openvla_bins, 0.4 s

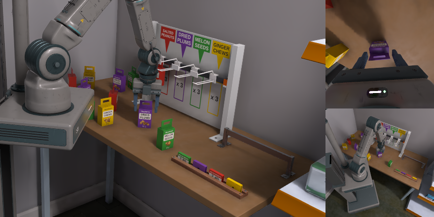R -68 0 1712, -8 91 41, 100 8 2, 72. Base. Camera 707, 8 -93 -36

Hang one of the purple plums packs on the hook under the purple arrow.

128 128 128 128 128 128 120 128 128 128
